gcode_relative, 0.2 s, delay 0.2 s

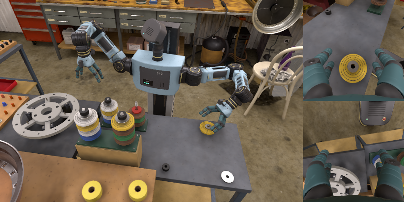R 329 -314 985, 0 0 -100, 0 100 0, 112, tips 19 -66 131, 19 66 131, -19 66 131, -19 -66 131. L 334 363 841, 44 -63 -64, -82 -58 0, 98, tips 19 57 131, 19 -57 131, -19 -58 131, -19 57 131. Base. Camera 1088 273 1610, -71 -21 -67, -29 96 1

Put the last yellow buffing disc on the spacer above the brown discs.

T2 G91 G1 X0.4 Y-0.1 Z-13.5 A0.0 B0.0 C0.0 S98.3
